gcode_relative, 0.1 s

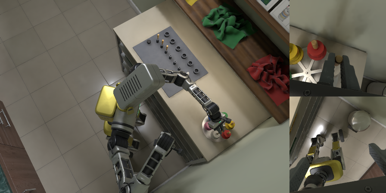R 280 -189 473, 0 0 -100, 0 -100 0, 110. L 643 35 203, 54 -38 -75, -58 -81 0, 12. Base. Camera 217 -345 1666, -7 32 -95, 97 24 1

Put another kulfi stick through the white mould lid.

T2 G91 G1 X-0.2 Y0.0 Z-8.4 A0.0 B0.0 C0.0 S0.1
